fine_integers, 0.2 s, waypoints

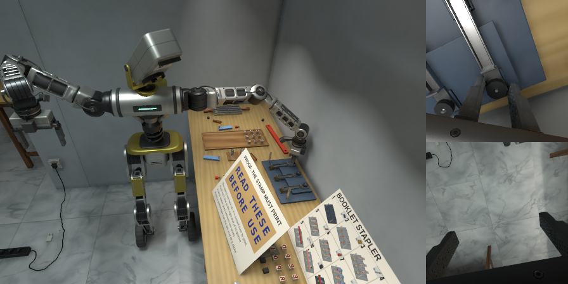R 317 -340 421, 0 0 -100, 0 100 0, 110. L 138 732 52, 0 0 -100, -80 59 0, 31. Base. Camera 1096 109 1009, -77 14 -63, 15 99 4
31688,-34023,42104,7,-31414,-7,11000,13839,73226,5238,-14148,28031,20,3139,0,0,0

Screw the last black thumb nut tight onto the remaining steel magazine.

31731,-34093,42124,8,-31414,-10,11000,13877,73250,5838,-16918,26455,21,3139,1,2,-6
